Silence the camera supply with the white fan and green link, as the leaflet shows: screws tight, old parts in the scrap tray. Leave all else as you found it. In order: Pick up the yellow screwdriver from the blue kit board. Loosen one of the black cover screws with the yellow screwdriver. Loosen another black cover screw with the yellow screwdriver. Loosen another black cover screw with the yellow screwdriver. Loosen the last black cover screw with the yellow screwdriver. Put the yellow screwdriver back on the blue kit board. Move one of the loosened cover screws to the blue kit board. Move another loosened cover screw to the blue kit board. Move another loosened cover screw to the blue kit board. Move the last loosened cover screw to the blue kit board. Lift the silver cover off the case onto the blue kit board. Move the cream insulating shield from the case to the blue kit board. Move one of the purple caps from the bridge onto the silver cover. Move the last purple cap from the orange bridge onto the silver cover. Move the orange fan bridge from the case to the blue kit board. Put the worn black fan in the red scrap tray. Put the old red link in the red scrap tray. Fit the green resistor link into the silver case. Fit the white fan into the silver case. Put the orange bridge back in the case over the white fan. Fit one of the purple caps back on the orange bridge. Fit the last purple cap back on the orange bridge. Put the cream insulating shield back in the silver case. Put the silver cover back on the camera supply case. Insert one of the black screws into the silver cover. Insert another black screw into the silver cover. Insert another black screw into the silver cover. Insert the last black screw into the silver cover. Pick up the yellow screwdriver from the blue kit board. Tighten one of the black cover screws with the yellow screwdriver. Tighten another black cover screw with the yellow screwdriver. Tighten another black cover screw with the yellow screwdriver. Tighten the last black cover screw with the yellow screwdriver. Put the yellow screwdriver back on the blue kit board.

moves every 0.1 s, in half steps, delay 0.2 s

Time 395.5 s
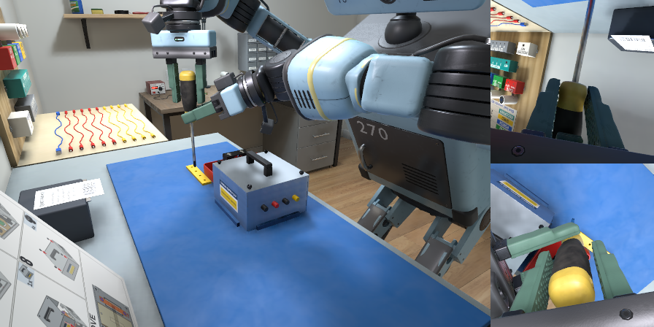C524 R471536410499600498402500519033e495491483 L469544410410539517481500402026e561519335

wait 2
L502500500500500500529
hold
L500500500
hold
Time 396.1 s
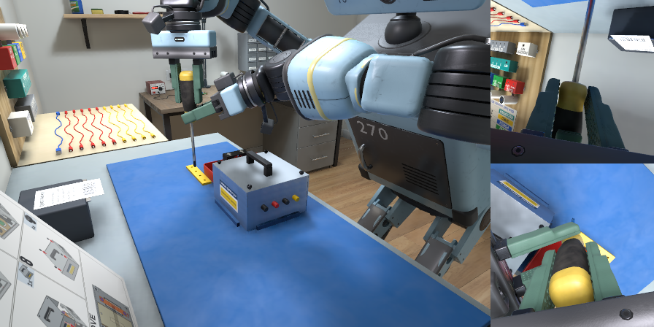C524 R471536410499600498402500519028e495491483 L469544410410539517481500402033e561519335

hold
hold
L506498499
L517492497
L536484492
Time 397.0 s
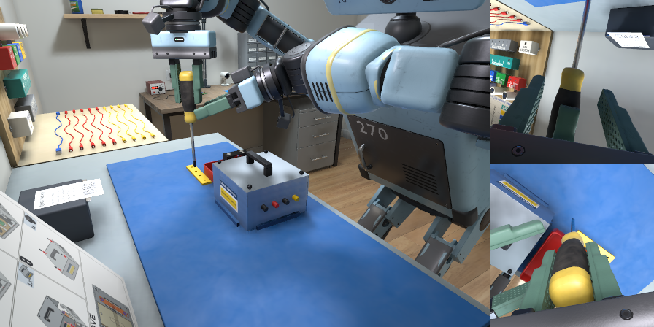C524 R471536410499600498402500519028e495491483 L479540408410539517481499402055e565517331

L535502451456522484500
L527508446450528483500
L526510442448532481500e551448486
L526510440448534481500e551452488
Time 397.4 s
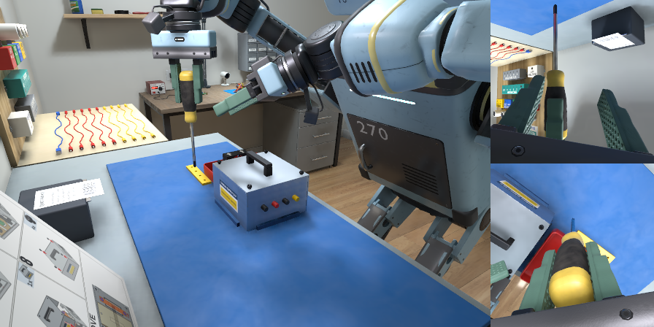C524 R471536410499600498402500519028e495491483 L489539398416551517466475409055e576507324

L526508440450538481500
R502494500500476500500 L528510440453540480500
R504484499500430500500 L529508438453542480500e524514478
R509480497500400500500 L529508438455544480500
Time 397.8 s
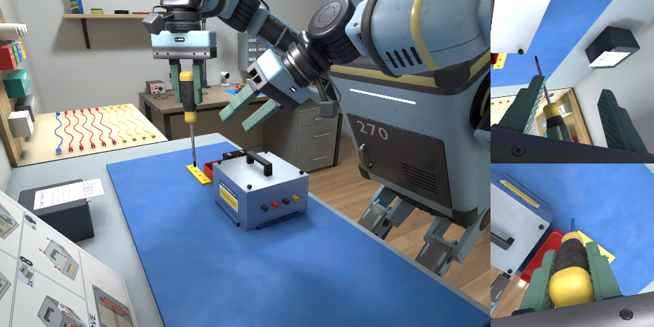C524 R471536410499600498401500517028e495491483 L495541385429569515440452436055e587497321

R515480496500394500500e497506495 L528510440459548481500
R521480497500392500500e497504493 L528508440463550480500
R523480496500390500500e499504494 L530506440463550478500
R525484494500392498500e497508491 L529506438465552480500
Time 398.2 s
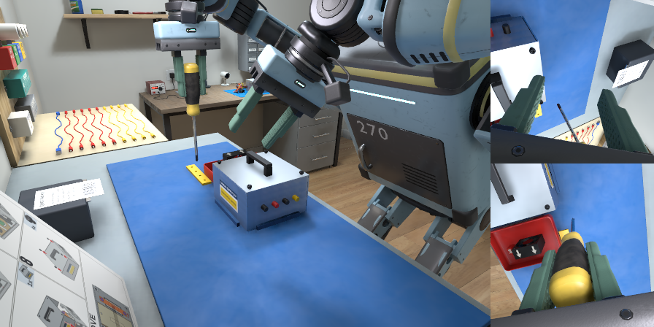C524 R474531409500600498415499447028e494493482 L501543371445582512418448478055e592500317

R527486494500392498500e498506489 L528506440469554479500
R527488494500390500500 L530508440473554477500
R525490494500392500500 L531506438473556477500
R523492496500392500500 L529506438476556476500
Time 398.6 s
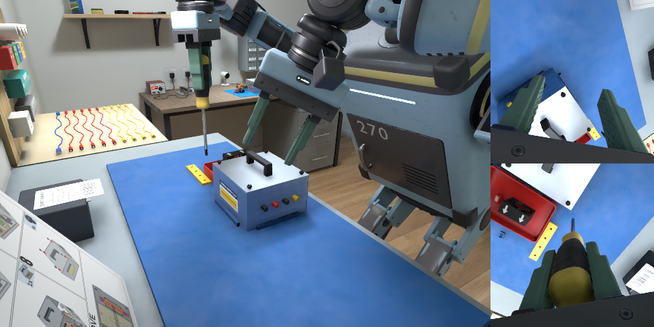C524 R480528408501600499483499401028e494494481 L508544357463593509411462524055e595501315

R519498497500392500500e495510491 L528504440482558475500
R515504496500392500500e495512493 L528504444486556477500
R511510498500390500500e493516495 L525504449489550480500
R506510499500416500500 L521504457491542482500
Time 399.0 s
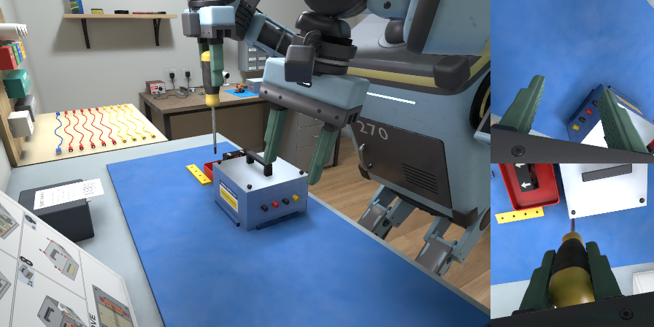C524 R484527407501600500561500421028e493497479 L514545344484599505426484565055e595504314

R502504500500460500500 L516502464492532485500
L512500476494524489500
L507500485495516493500e499488506
L504500490497508495500e501486506
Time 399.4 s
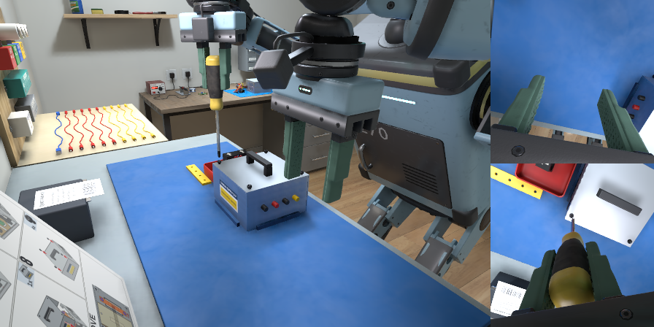C524 R486529407500600501591500460028e491499478 L519546335497600502446497584055e594505314

hold
L500500500500500500500
L500500500
hold
R500504502
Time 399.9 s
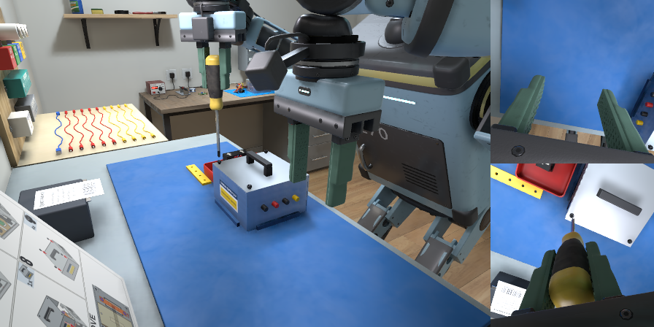C524 R486529407500600501591500459028e491499478 L520546333500600500451500587055e594503315

R499512504502500500500
R499518504
R500520500
R500518500500526500500
R500514500500574500500
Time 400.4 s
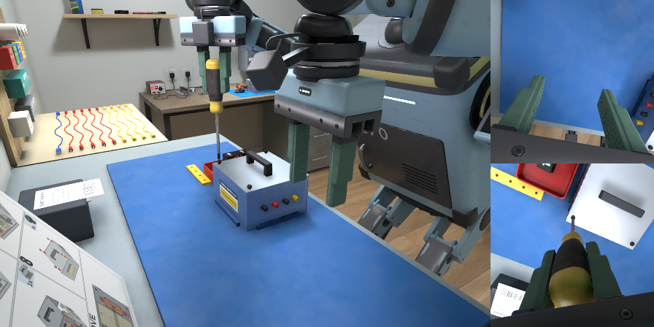C524 R485531407500600502591501459028e491500479 L520546333500600500451500587055e594503314

R498514498500606498500e505488507
R498514498500616498500e507482507
R500514498500618498500e505486509
R500514498500618500500e505486509
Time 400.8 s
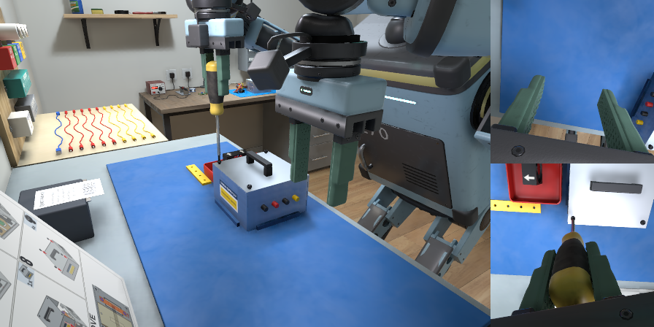C524 R486531407501600501563500422028e491499480 L520546333500600500451500587055e594503314

R498514498500618498500e507486507
R498514498500618498500e507486507
R498514500500590498500e505488507
R498514500500544500500
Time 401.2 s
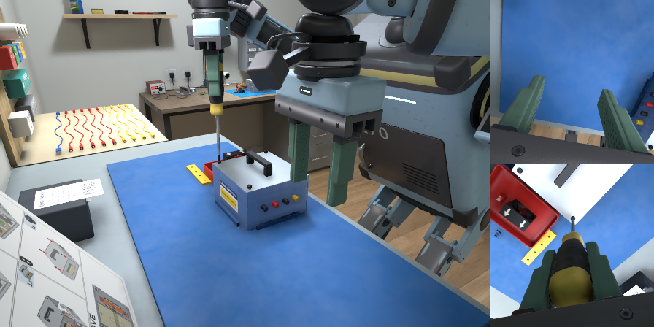C524 R486531407501600499479499402028e493495482 L520546333500600500451500587055e594503314

hold
hold
R498512498502548498500
R498512498502596498500
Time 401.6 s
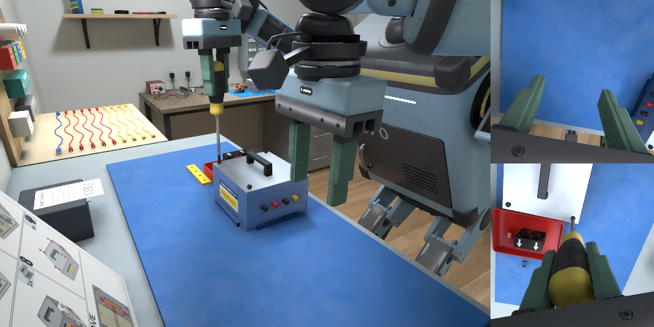C524 R486531407501600498441499419028e494492483 L520546333500600500451500587055e594503314

R500512500500614500500e513478506
R500512500500616500500e515474505
R498512500502616500500e516476501
R498512500502616498500e519476497
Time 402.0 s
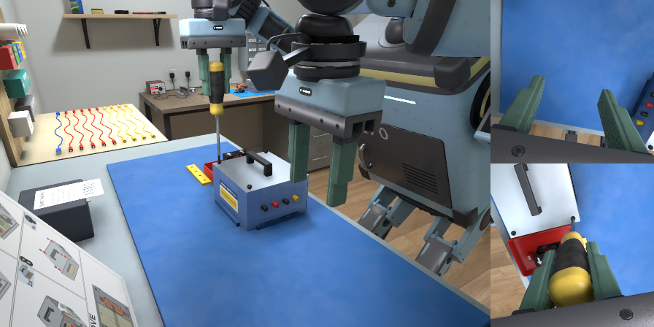C524 R486531407500600497407499464028e496489483 L520546333500600500451500587055e594503314

R498512500502616498500e521476497
R500512500502614500500e521476495
R500512500502614500500e521476493
R500512502500616498500e524474490
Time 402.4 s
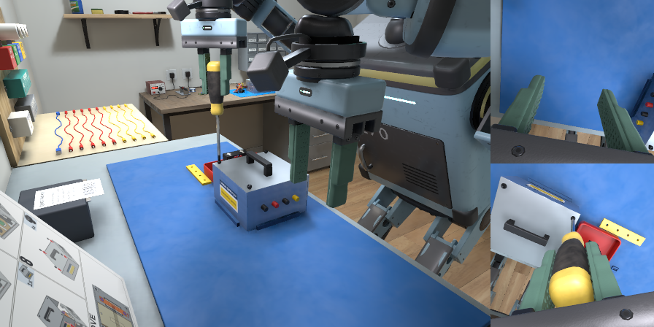C524 R485531407498600497413500549028e501483483 L520546333500600500451500587055e594503314

R500512502500616498500e524476490
R500512500502616498500e514488488
R500512500502616498500e504498488
R500512500500616498500e499502494
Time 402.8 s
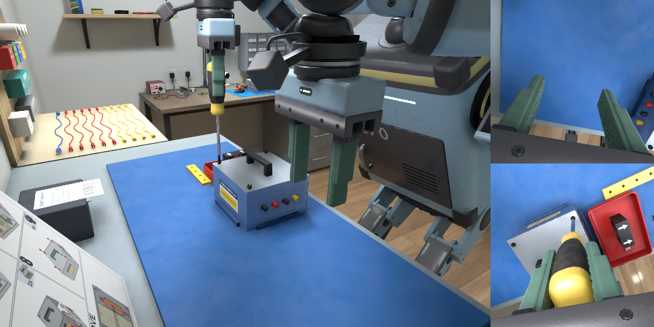C524 R485531407497600498481501598028e506477482 L520546333500600500451500587055e594503314

R500512500500616498500e499504494
R500510500500608498500e497504493
R500502500502566498500e496504497
R500494500502514498500e488512500
